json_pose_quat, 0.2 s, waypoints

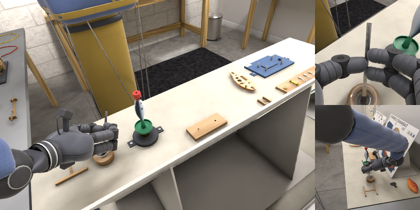R 629 -189 83, -54 65 -53, 77 64 0, 0, tips 0 -12 159, 15 9 160, -15 8 160. Base. Camera 1037 -197 484, -68 30 -66, 48 87 -10
{"arm": {"position": [0.629, -0.189, 0.083], "rotation": [0.436, -0.373, -0.793, -0.207], "gripper": 0.000, "thumb": [0.000, -0.012, 0.159], "index": [0.015, 0.009, 0.160], "middle": [-0.015, 0.008, 0.160]}, "base": [0.000, 0.000, 0.000]}

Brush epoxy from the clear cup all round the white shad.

{"arm": {"position": [0.624, -0.183, 0.097], "thumb": [0.000, -0.004, 0.154], "index": [0.015, 0.002, 0.156], "middle": [-0.015, 0.001, 0.156]}}
